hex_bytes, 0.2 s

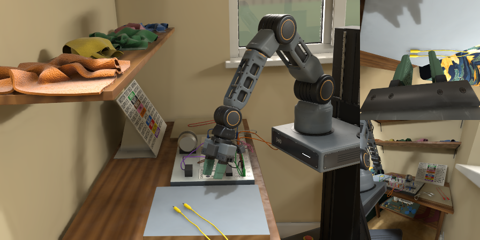R 71 560 1160, -31 91 -27, 73 5 -68, 34. Base. Camera 676, -2 31 95, 100 6 0

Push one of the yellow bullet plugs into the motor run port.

7BA7CE83F7F78E065DA44800800800
